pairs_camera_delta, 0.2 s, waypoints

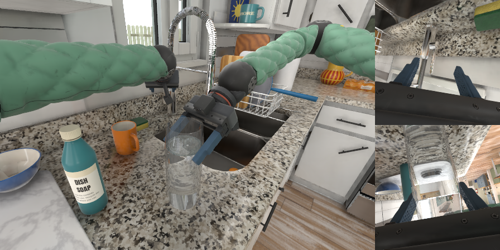R -10 47 357, -62 74 -25, 69 35 -64, 82. L -96 -142 666, -11 13 99, -99 3 -11, 70. Camera 365, 2 -89 -46

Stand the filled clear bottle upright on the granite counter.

R: position x=+0 y=+0 z=+0 rotation rx=+0.1 ry=+0.0 rz=-0.1 grip=+28 | L: position x=-1 y=+0 z=+0
